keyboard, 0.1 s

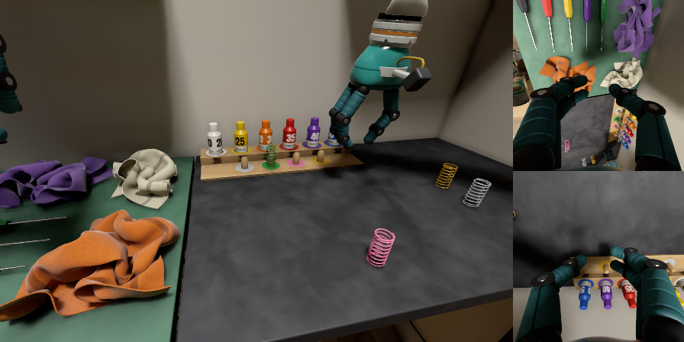R 183 141 387, -5 99 12, -97 -2 -23, 33, tips 0 -26 146, 12 25 146, -12 25 147. L -239 50 201, -6 94 34, -17 -34 92, 30, tips 0 24 145, 12 -24 146, -12 -23 146. Base. Head -14 29. Camera 233, 0 48 88, 100 0 0

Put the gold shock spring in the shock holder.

R> d18 s1 l1 x1 L> x1
